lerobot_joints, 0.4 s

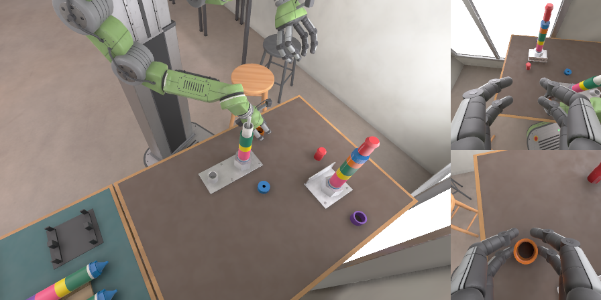R joints -24 -22 37 70 39 -68 70, 443 47 28, 30 45 -84, 83 -55 0, 17, tips 18 -18 145, 18 14 144, -18 25 147, -18 -26 147. L joints 1 -54 71 105 41 -98 105, 467 156 309, 64 -18 -74, -28 -96 0, 44, tips 18 30 147, 18 -30 146, -18 -30 146, -18 30 147. Torso joints 790. Camera 670 -509 747, -33 45 -83, 80 60 1
{"right_j1.pos": -24.4, "right_j2.pos": -21.9, "right_j3.pos": 36.7, "right_j4.pos": 69.8, "right_j5.pos": 38.6, "right_j6.pos": -67.5, "right_j7.pos": 69.8, "right_grip.pos": 13, "right_thumb_x.pos": 18.4, "right_thumb_y.pos": -18.5, "right_thumb_z.pos": 144.6, "right_index_x.pos": 18.4, "right_index_y.pos": 14.4, "right_index_z.pos": 143.5, "right_middle_x.pos": -18.4, "right_middle_y.pos": 25.3, "right_middle_z.pos": 146.7, "right_ring_x.pos": -18.4, "right_ring_y.pos": -26.3, "right_ring_z.pos": 146.7, "left_j1.pos": 1.0, "left_j2.pos": -54.1, "left_j3.pos": 71.1, "left_j4.pos": 105.1, "left_j5.pos": 41.3, "left_j6.pos": -98.1, "left_j7.pos": 105.2, "left_grip.pos": 35, "left_thumb_x.pos": 18.2, "left_thumb_y.pos": 30.0, "left_thumb_z.pos": 146.6, "left_index_x.pos": 18.4, "left_index_y.pos": -30.1, "left_index_z.pos": 146.5, "left_middle_x.pos": -18.4, "left_middle_y.pos": -30.3, "left_middle_z.pos": 146.2, "left_ring_x.pos": -18.4, "left_ring_y.pos": 29.9, "left_ring_z.pos": 146.5, "t1.pos": 789.6}

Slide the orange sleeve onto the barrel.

{"right_j1.pos": -23.3, "right_j2.pos": -25.8, "right_j3.pos": 42.1, "right_j4.pos": 74.5, "right_j5.pos": 40.5, "right_j6.pos": -75.1, "right_j7.pos": 73.6, "right_grip.pos": 26, "right_thumb_x.pos": 18.4, "right_thumb_y.pos": -24.3, "right_thumb_z.pos": 146.6, "right_index_x.pos": 18.4, "right_index_y.pos": 24.6, "right_index_z.pos": 146.2, "right_middle_x.pos": -18.4, "right_middle_y.pos": 24.1, "right_middle_z.pos": 147.0, "right_ring_x.pos": -18.4, "right_ring_y.pos": -22.8, "right_ring_z.pos": 146.8, "left_j1.pos": 1.0, "left_j2.pos": -54.1, "left_j3.pos": 71.1, "left_j4.pos": 105.1, "left_j5.pos": 41.3, "left_j6.pos": -98.1, "left_j7.pos": 105.2, "left_grip.pos": 35, "left_thumb_x.pos": 18.2, "left_thumb_y.pos": 30.2, "left_thumb_z.pos": 146.7, "left_index_x.pos": 18.4, "left_index_y.pos": -30.4, "left_index_z.pos": 146.5, "left_middle_x.pos": -18.4, "left_middle_y.pos": -30.6, "left_middle_z.pos": 146.2, "left_ring_x.pos": -18.4, "left_ring_y.pos": 30.3, "left_ring_z.pos": 146.6, "t1.pos": 789.6}
